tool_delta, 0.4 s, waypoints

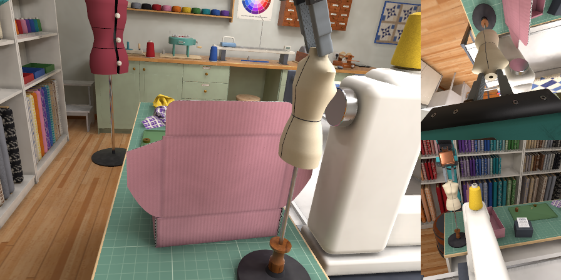R 163 25 475, 40 92 5, -13 0 99, 28. Camera 487, 3 37 93, 100 -8 0

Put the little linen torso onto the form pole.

R547500608500500500472
